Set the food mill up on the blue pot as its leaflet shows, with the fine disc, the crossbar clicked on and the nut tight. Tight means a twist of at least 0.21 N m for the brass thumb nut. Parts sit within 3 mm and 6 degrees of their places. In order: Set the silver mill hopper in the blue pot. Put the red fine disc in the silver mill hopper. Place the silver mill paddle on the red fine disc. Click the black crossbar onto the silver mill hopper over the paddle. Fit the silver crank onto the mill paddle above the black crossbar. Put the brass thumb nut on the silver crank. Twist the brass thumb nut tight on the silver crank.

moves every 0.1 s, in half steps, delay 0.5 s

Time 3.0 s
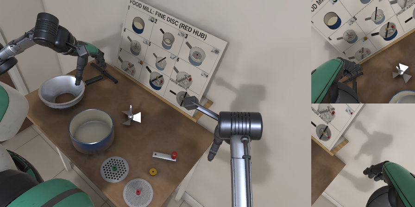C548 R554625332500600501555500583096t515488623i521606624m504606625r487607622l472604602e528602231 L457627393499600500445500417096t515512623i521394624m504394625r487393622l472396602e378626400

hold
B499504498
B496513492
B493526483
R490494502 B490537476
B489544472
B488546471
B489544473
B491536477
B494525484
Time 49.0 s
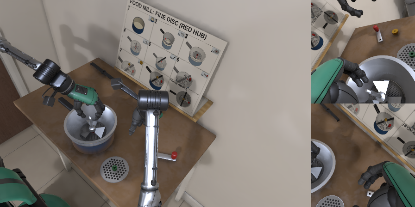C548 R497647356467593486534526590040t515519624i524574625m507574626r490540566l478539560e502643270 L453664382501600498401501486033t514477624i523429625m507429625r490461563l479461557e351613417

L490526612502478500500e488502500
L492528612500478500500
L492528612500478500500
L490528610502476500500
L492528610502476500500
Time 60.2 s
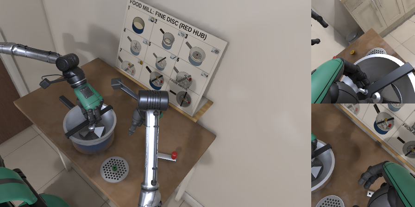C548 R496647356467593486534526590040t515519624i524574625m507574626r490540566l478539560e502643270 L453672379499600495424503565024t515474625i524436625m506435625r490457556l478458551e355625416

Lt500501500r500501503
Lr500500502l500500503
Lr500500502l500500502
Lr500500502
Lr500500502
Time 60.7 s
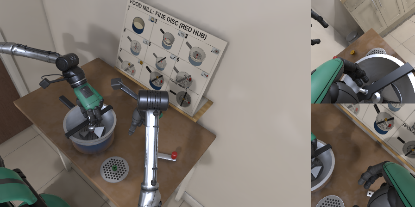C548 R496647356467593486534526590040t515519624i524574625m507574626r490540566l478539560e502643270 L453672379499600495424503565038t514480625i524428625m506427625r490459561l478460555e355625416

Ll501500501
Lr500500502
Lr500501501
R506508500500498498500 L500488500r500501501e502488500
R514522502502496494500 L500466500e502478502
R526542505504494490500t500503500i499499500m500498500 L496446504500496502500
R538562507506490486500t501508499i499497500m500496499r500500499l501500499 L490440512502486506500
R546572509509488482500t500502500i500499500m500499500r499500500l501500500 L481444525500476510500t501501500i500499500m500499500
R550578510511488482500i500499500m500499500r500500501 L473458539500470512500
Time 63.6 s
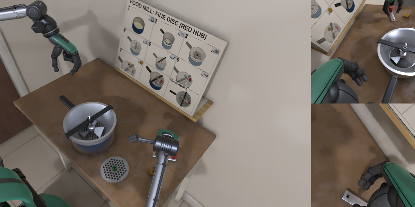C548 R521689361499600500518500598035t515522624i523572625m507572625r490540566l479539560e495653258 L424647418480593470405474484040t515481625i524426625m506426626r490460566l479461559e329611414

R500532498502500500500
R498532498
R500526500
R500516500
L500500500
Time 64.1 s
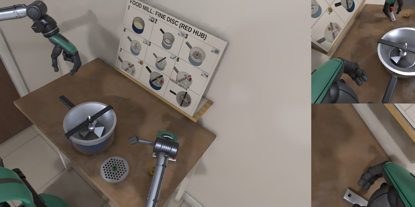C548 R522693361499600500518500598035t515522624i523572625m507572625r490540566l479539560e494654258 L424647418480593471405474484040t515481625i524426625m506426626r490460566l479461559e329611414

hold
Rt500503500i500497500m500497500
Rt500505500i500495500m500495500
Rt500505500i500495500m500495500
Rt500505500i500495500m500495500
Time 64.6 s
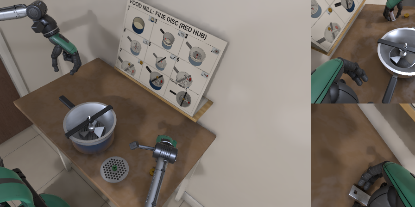C548 R522698361499600501518500598035t515522624i523572625m507571625r490540566l479539560e493655258 L424647418480593471405474484040t515481625i524426625m506426626r490460566l479461559e329611414

Rt500505500i500495500m500495500
Rt500505500i500495500m500495500
Rt500505500i500495500m500495500
Rt500502499i500499499m500499499
Rt501510497i499496499m499496498r500500498l500500499
Rt502519494i499492497m499492496r500500497l500500497
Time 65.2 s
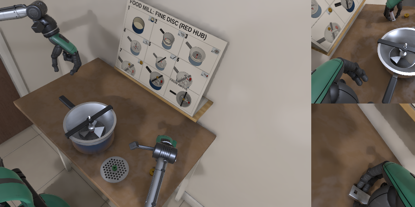C548 R522698361499600501518500598023t515527625i523565625m507565625r490540566l479539560e493655257 L424647418480593471405474484040t515481625i524426625m506426626r490460566l479461559e329611414

R500496500t502524491i499489496m499489495r500500497
R500482500t502522492r500500497l501500497
R500464500t502522492i498489496m500489495r500500497
R500450500r500500497l501501498
R500444500r500500497l500500498
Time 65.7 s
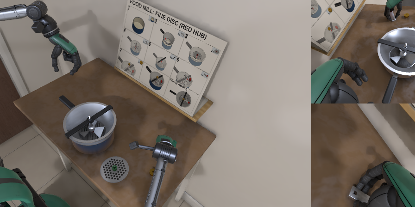C548 R522698361499600501518500598018t515530624i523563625m506563625r490540565l479539558e493655258 L424647418480593471405474484040t515481625i524426625m506426626r490460566l479461559e329611414

R502444500
R502452500r500501497l500500498
R500470500
hold
Rr499501499l500501499
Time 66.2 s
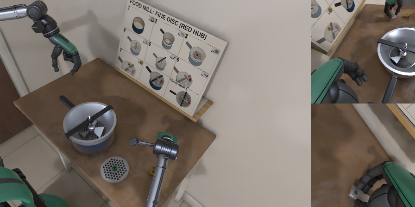C548 R522689361499600501518499598017t515531624i523562625m507562625r490540560l479540554e495653258 L424647418480593471405474484040t515481625i524426625m506426626r490460566l479461559e329611414

hold
R498498502500502500500
R482484505500506500500r500501499l500501499
R460470511500512498500
R429458516500520498500
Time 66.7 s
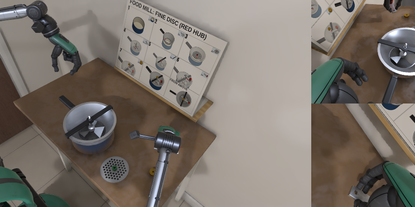C548 R522683361499600501518500598017t515531624i523562625m507562625r490541557l479540552e496651258 L424647418480593471405474484040t515481625i524426625m506426626r490460566l479461559e329611414

R407454521500524498500
R395452525502526498500
R391454526502526498500
R389456526500528498500
R389456526500528498500
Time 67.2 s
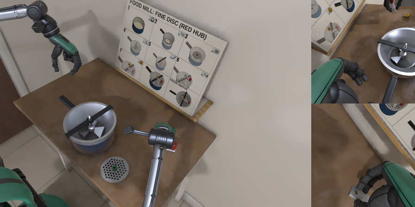C548 R514678363499600501526500597017t515531624i523562625m507562625r490542556l478542551e496651259 L424647418479593471405474484040t515481625i524426625m506426626r490460566l479461559e329611414

R389458528500528498500
R389460528500526500500e480510611
R389464526500526500500 Le498496500
R393470525498526498500e466496615
R407482521498522498500e485466592
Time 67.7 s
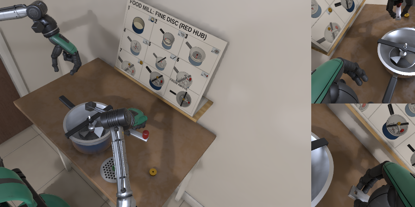C548 R487667369502600501548498588017t515531624i523562625m507562625r490542556l478542551e494656273 L424647418479593471405474484040t515481625i524426625m506426626r490460566l479461559e329611414

R431498516500516498500e512440560
R466504507500508500500e519450529
Re510478510
R500500500
hold
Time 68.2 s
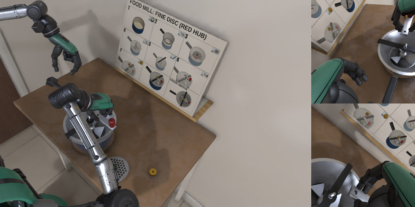C548 R460660376503600501566497575017t515531624i523562625m507562625r490542556l478542551e488655300 L424647418480593471405474484040t515481625i524426625m506426626r490460566l479461559e329610414

hold
R500508500496500502500e502496498
R502516500494500502500e506490498
R504520500494500500500e508490496
R502520498e508492494
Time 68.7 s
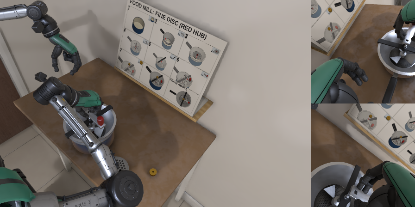C548 R456660377503600501569497572017t515531624i523562625m507562625r490542556l478542551e490649303 L424647418480593471405474484040t515481625i524426625m506426626r490460566l479461559e329611414

R500520500e504498492
R498520500e502504492
R498520498
R500518498
R500512500
hold
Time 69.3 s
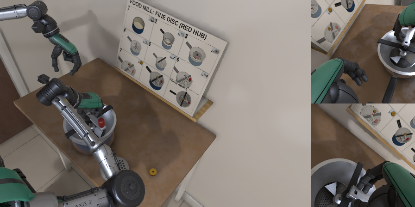C548 R456665377503600497569500572017t515531624i523562625m507562625r490542556l478542551e492648302 L424647418480593470405474484040t515481625i524426625m506426626r490460566l479461559e329610414

hold
hold
Rt502517495i499492498m499491497r500501500
Rt501506499i500497500m500497499
Rt500499500i500501500m500501500r500499500
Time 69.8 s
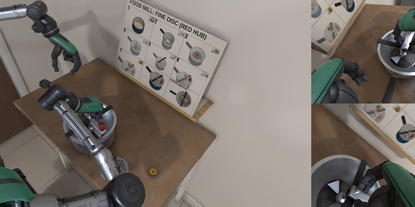C548 R456669377503600497569500572016t515531624i523562625m507562625r490542556l478542551e492649301 L424647418480593471405474484040t515481625i524426625m506426626r490460566l479461559e329610414

Rt500499500i500501500r500499500
Rt500498500i500502500m500502500
Rt500498500i500502500m500502500
Rt500494500i500506500m500506500r500500501l500499501
Rt500492500i500509500m500507500r500498503
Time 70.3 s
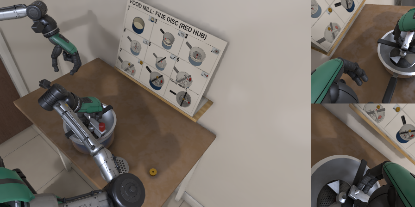C548 R456669377503600498569500572018t515530624i524563625m507563626r490543556l478542551e492649301 L424647418480593471405474484040t515481625i524426625m506426626r490460566l479461559e329610414

Rt501491500i500510500r500499506l501498505
Rt501492500i500508500l501499503
R500498500i500506500r500500503l501498504
R500478500i500503500r500500502l501499503e508480506
R504454498t500501500m499499499r500500504l500500504e518456511
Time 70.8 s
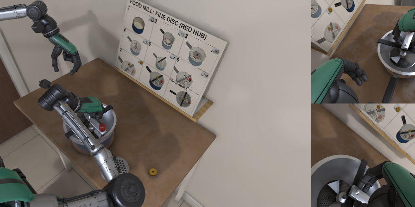C548 R456669377503600497569500572023t514528624i524565625m507567626r490542557l478542551e492649301 L424647418480593471405474484040t515481625i524426625m506426626r490460566l479461559e329610414

R524436487t500510499i500496500m499495499r500500502l500501502e536428495
R547434474t500502500i500499500m500502500r500500502l500500502e551414468
R573446460500502502500t500499501i500498501e556414432
R588466451e547444405
R598482445502502502500i500499500e536470387
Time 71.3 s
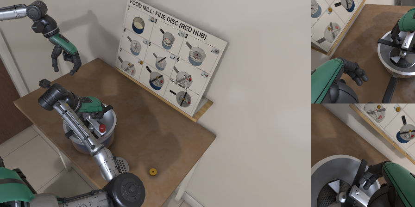C548 R456666377503600497569500572042t515518624i523577625m507572626r490540563l479539557e493645302 L424647418480593471405474484040t515481625i524426625m506426626r490460566l479461559e329610414

R598490443
R598496443500502502500
R598502443
R598512445
R594524445500502500500
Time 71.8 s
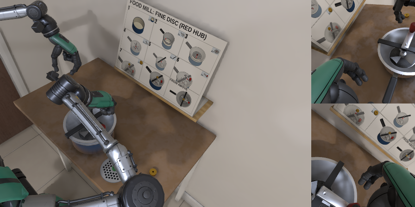C548 R471654368502600498570500572039t515520625i523574626m507573625r490540566l479539560e505629284 L424647418480593470405474484040t515481625i524426625m506426626r490460566l479461559e329610414

R588540449
R582558453500502502500
R569576460
R553590468
R535598477502500500500
